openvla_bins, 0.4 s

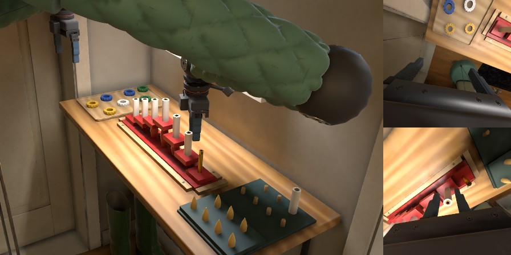R 8 15 1175, -4 88 47, 19 47 -86, 36. L -416 -245 1411, -6 88 46, 66 38 -64, 110. Base. Camera 684, 5 -88 -47

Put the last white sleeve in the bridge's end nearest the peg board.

179 147 89 130 130 120 84 128 128 128 128 128 128 255 128 128 128
